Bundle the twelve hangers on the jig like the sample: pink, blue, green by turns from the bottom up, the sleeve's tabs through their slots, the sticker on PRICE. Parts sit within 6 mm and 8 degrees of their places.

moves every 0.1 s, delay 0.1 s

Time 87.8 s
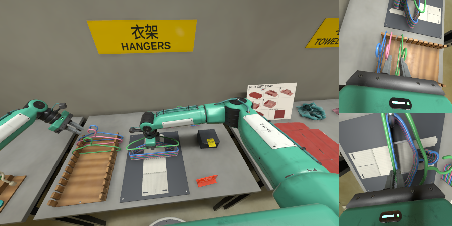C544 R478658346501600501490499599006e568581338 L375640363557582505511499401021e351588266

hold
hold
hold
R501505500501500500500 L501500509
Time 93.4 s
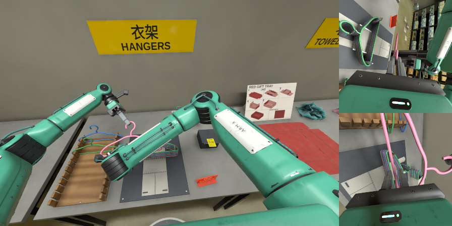C543 R453643331493576565491435575010e535573336 L450618357563553444507423436005e379592301

hold
L501500498500500500516
hold
hold
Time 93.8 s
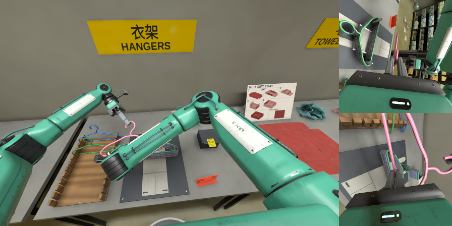C543 R453643331493576565491435576006e535573336 L450618357563553443507423436021e379592301

hold
R502500498 L500497501
R505505497498500500500 L491491507501500500500
R509509496495500500500 L479487514503500500500
R512510501491500499500 L464491515508500501500
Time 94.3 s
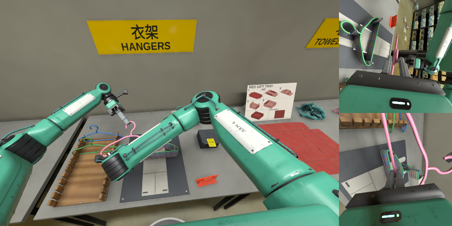C543 R454644331493577564491436576006e536574336 L448617358563553444507424436021e379591302

R515509508488501499500e523502505 L453499512513500502500
R516508511487501499500e528500506 L447506508517500502500
R516507510487500499500e527500505 L446510505519500502500
R517507510487500499500 L447511504520500502500
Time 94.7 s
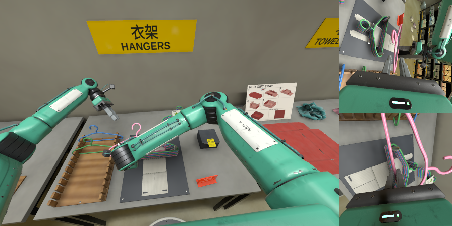C544 R460649334495586551491449585006e545575338 L429617364563563454508436424021e373587298

R517507511487500499500 L447511504520500503500e478495479
R517507511487500499500 L447511505519500503500e480493479
R517507510488500499500 L447510505519500503500
R516507510488500499500 L447510505520500503500
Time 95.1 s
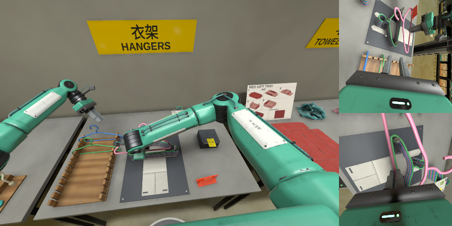C543 R467652339497594533490467594006e556576339 L406622367561575474510461409021e363584288

R516507510487500498500 L448511505520500502500
R516507511487500498500 L450517505518500502500
R516506510487500499500 L454524505516500502500
R515505509489500499500 L470530503512500502500e497507492
